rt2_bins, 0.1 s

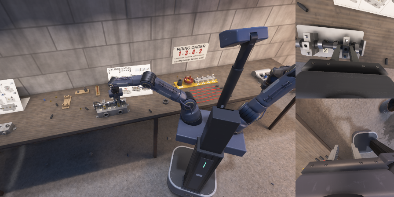R 381 -386 186, 0 0 -100, -100 -1 0, 40. L 63 784 129, 18 11 -98, 52 -86 0, 28. Base. Camera -786 229 1037, 70 23 -68, 29 -96 -2

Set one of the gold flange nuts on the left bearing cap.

0 128 128 128 128 128 128 163 128 127 135 128 128 128 176 128 128 128
